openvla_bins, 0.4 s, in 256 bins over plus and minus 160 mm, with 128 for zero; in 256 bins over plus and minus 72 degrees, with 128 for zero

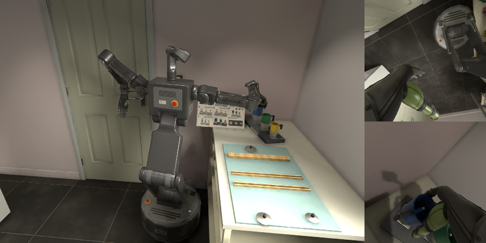R 629 -118 1756, -2 90 43, 96 -9 25, 94, tips 15 -8 124, 24 101 125, 6 102 125, -10 40 65, -22 40 58. L -441 -80 1631, 11 67 -73, 21 -74 -64, 96, tips 15 12 123, 21 -106 124, 4 -106 125, -13 -107 122, -28 -104 102. Base. Camera 785, 2 -91 -42

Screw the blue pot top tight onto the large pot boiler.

129 112 121 128 128 128 250 128 128 128 128 128 128 128 128 128 128 128 128 129 127 129 128 128 128 128 128 128 255 128 128 128 128 128 128 128 128 128 128 128 128 128 128 128 128 128 128
